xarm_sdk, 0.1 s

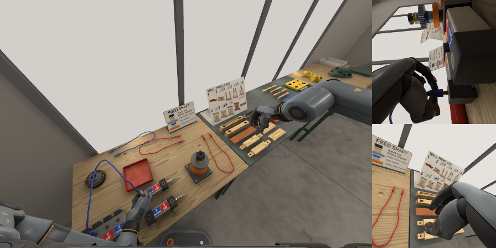R 503 -308 351, 0 0 -100, 100 0 0, 27, tips 17 25 124, 25 68 124, 6 69 125, -15 69 121. L 316 221 75, 74 48 -48, -65 69 -31, 2, tips 14 -30 108, 24 -52 111, 6 -45 63, -14 -43 56. Base. Camera 131 0 748, 70 0 -71, 0 -100 0
right.set_servo_cartesian([502.6, -308.1, 350.8, -180.0, 0.2, 90.0])
right.set_gripper_position(243)
right.move_thumb(16.8, 24.7, 123.8)
right.move_index(25.5, 68.4, 124.4)
right.move_middle(5.6, 68.7, 124.8)
right.move_ring(-14.6, 69.1, 121.2)
left.set_servo_cartesian([315.7, 221.2, 75.5, -147.1, 55.3, -108.9])
left.set_gripper_position(21)
left.move_thumb(14.3, -29.7, 108.2)
left.move_index(24.4, -52.4, 110.7)
left.move_middle(5.6, -44.9, 62.9)
left.move_ring(-13.5, -42.6, 56.3)
base.move(0.0, 0.0, 0.0)

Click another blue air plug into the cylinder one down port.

right.set_servo_cartesian([502.4, -307.9, 351.0, -180.0, 0.2, 90.0])
right.move_thumb(17.1, 24.7, 123.1)
right.move_index(25.3, 68.6, 124.4)
right.move_middle(5.6, 68.7, 125.0)
right.move_ring(-14.9, 69.4, 121.2)
left.set_servo_cartesian([314.8, 220.2, 74.4, -147.2, 55.3, -109.0])
left.set_gripper_position(0)
left.move_thumb(16.3, -37.7, 105.3)
left.move_index(23.4, -42.4, 104.7)
left.move_ring(-13.4, -42.2, 56.6)
